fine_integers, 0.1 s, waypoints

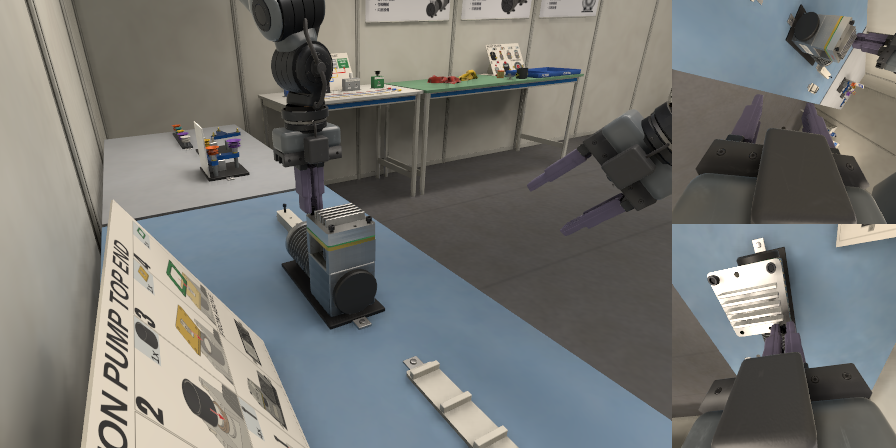R 404 -54 180, 0 1 -100, 93 -38 0, 9. L 300 283 227, 0 -71 -71, 0 -71 71, 58. Base. Camera 854 408 434, -67 -61 -42, -66 75 -3
40373,-5400,17974,-26010,-17512,-18,893,30031,28272,22742,23550,-10,42,5766,0,0,0

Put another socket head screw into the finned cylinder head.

40380,-5408,17510,-26091,-17438,1,0,30038,28241,22777,23582,-39,71,5766,16,27,-12
